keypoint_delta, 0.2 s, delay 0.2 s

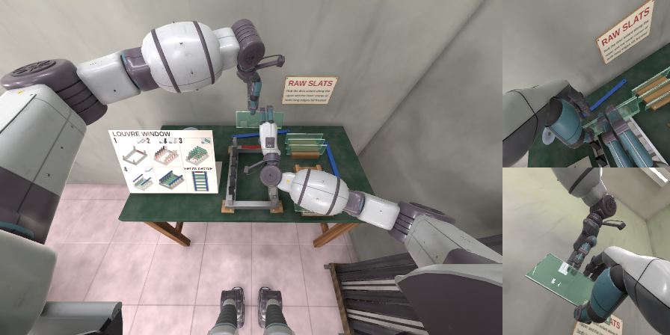R 60 470 580, 1 21 98, 0 -98 21, 69, tips 22 13 153, 33 103 154, 9 103 154. L 7 419 601, -1 98 -22, -1 -22 -98, 26, tips 21 -35 153, 34 -81 154, 9 -81 154. Base. Head 0 54. Camera 728, 0 81 58, 100 0 0

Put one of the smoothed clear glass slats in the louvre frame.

R500500500501485503501514496t501523498i499489499m500490498 L497523496500499496500501504t500501500i500500500m500500500 B500500500
